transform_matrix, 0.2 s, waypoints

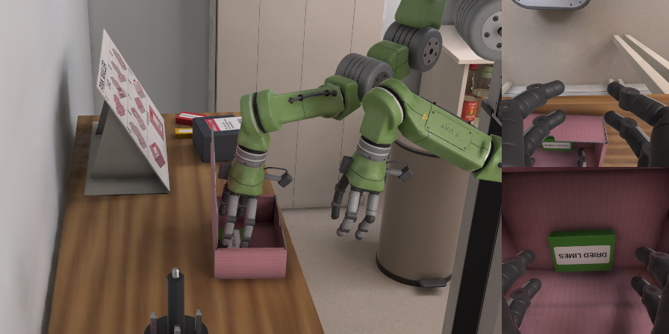R 512 121 53, 19 0 -98, 1 100 0, 105, tips 18 -60 147, 18 60 147, -18 61 147, -18 -60 147. L 295 187 97, 21 0 -98, -1 100 0, 44, tips 19 30 147, 18 -30 146, -18 -30 147, -18 30 147. Base. Camera 612 1482 866, -9 -89 -45, -100 8 3
right matrix: -0.983 0.006 0.186 0.512 0.005 1.000 -0.002 0.121 -0.186 -0.001 -0.983 0.053; gripper: 0.105; thumb: 0.018 -0.060 0.147; index: 0.018 0.060 0.147; middle: -0.018 0.061 0.147; ring: -0.018 -0.060 0.147
left matrix: -0.978 -0.005 0.209 0.295 -0.006 1.000 -0.002 0.187 -0.209 -0.003 -0.978 0.097; gripper: 0.044; thumb: 0.019 0.030 0.147; index: 0.018 -0.030 0.146; middle: -0.018 -0.030 0.147; ring: -0.018 0.030 0.147
base: 0.000 0.000 0.000

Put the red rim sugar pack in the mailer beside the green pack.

right matrix: -0.977 -0.011 0.214 0.508 -0.019 0.999 -0.032 0.095 -0.214 -0.035 -0.976 0.088
left matrix: -0.978 -0.005 0.210 0.295 -0.006 1.000 -0.002 0.187 -0.209 -0.003 -0.978 0.097; thumb: 0.019 0.031 0.146; index: 0.018 -0.031 0.147; middle: -0.018 -0.031 0.147; ring: -0.018 0.031 0.147
